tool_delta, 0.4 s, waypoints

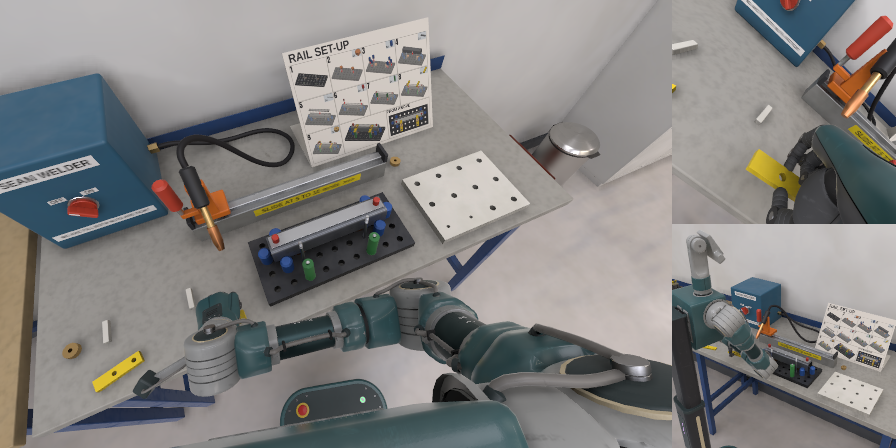R -230 655 143, 0 100 1, -47 0 88, 10, tips 18 29 107, 18 63 108, 6 45 63, -10 42 57, -22 41 51. Base. Head -9 59. Camera 701, 0 86 51, 100 0 0

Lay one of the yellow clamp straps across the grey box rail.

R470503404500500510490t501514493i503485492m500500500r499501499l501499500 B500500500
